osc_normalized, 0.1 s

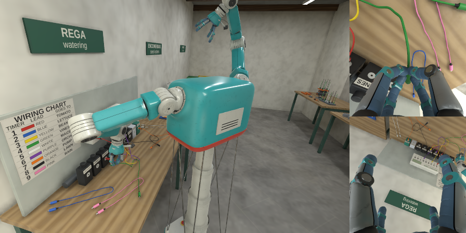R 286 -183 876, 57 28 -77, -26 95 15, 126, tips 0 -73 123, 72 0 123, 0 72 123, -72 0 123. L 290 422 150, 5 13 -99, -85 -52 -11, 7, tips 0 8 120, 7 0 121, 0 -12 124, -15 0 124. Base. Camera -561 677 777, 73 -58 -36, -60 -80 5

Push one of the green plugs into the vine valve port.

[0.000, 0.000, 0.000, 0.000, 0.000, 0.000, -1.00, 0.000, 0.000, 0.000, 0.000, 0.000, 0.000, 0.000, 0.000, 0.000, 0.000, 0.000, 0.000, 0.056, 0.005, 0.008, 0.027, -0.014, -0.208, 1.00, 0.000, 0.000, 0.000, 0.000, 0.000, 0.000, 0.000, 0.000, 0.000, 0.000, 0.000, 0.000, 0.000, 0.000, 0.000]
